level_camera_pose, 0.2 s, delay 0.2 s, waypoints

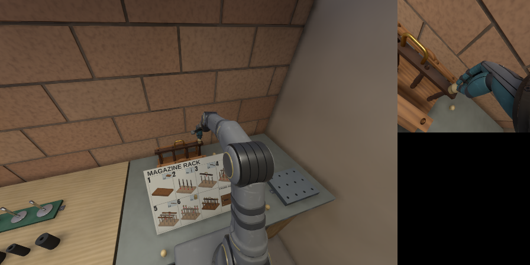R 6 488 589, 0 100 1, -28 -1 96, 0, tips 13 36 103, 20 46 105, 5 43 103. Base. Camera 720, 0 61 79, 100 0 0
R501622397500600501472499596000t500500500i500500500m500500500 B500500500

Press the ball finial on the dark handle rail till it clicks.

R509612395500600500471500596034t500480502i500517500m500521503 B501500500
